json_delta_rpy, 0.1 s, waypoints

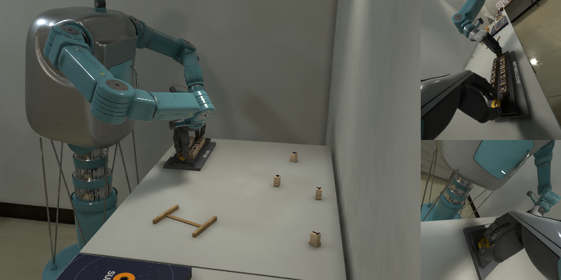R 385 -112 58, -6 10 -99, -55 82 12, 28, tips 16 25 124, 24 68 125, 7 68 125. L 381 114 57, 4 -9 -100, -47 88 -10, 27, tips 15 -26 124, 24 -68 126, 6 -68 125. Base. Camera 762 -1433 564, -20 93 -32, 98 21 0

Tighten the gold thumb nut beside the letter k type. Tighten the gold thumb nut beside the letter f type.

{"right": {"position": {"x": 0.0, "y": 0.0, "z": -2.0}, "rotation": {"roll": 0.0, "pitch": -0.2, "yaw": 44.7}, "thumb": {"thumb_x": 0.6, "thumb_y": 0.6, "thumb_z": 0.0}, "index": {"index_x": 0.0, "index_y": -0.2, "index_z": 0.0}, "middle": {"middle_x": 0.0, "middle_y": -0.2, "middle_z": -0.1}}, "left": {"position": {"x": 2.4, "y": -1.5, "z": 0.0}, "rotation": {"roll": -0.3, "pitch": -1.1, "yaw": 45.7}, "thumb": {"thumb_x": -0.8, "thumb_y": -0.9, "thumb_z": 0.0}, "index": {"index_x": 0.0, "index_y": -0.1, "index_z": 0.0}, "middle": {"middle_x": 0.0, "middle_y": 0.9, "middle_z": 0.1}}, "base": {"forward": 0.1, "left": 0.2, "turn_left": 0.0}}
